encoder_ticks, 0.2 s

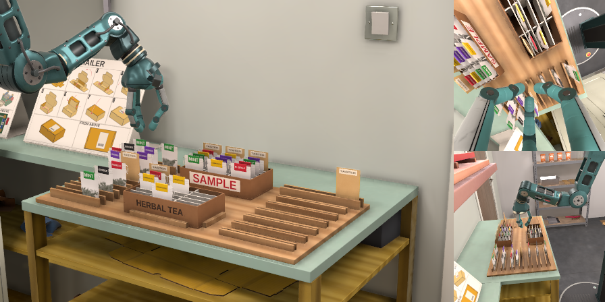R joints 4 12 100 -32 -85 -133, 477 -84 190, 0 -2 -100, -56 83 -1, 19, tips 0 -18 152, 16 9 152, -16 9 153. Torso joints 830. Base. Camera -853 -1279 614, 78 56 -27, 58 -82 -1
2089,2179,3185,1689,1079,540,19,0,-18,152,16,9,152,-16,9,153,830,0,0,2048

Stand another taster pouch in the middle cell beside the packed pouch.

2024,2219,3215,1668,993,551,19,0,-18,152,16,9,152,-16,9,152,830,0,0,2048
